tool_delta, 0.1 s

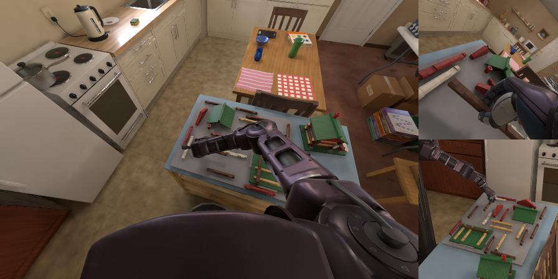R -23 696 355, 0 100 0, 32 0 95, 13, tips 12 25 104, 21 50 105, 5 51 105, -8 34 50, -18 33 46. Base. Head -2 60. Camera 1587, 0 86 50, 100 0 0

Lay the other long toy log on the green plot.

R472532473500500515487t502515495i498492497m500493497r500500499l500500499 B500500500
